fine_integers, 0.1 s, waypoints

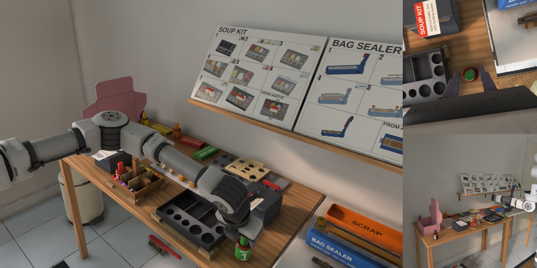R 634 -485 73, 40 -13 -91, -28 -96 1, 42. Base. Camera 68 -587 660, 82 35 -44, 41 -91 3
63420,-48492,7294,29657,-4239,6589,4153,0,0,0

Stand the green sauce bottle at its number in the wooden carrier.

63371,-48455,7345,29655,-4240,6584,153,1,0,0
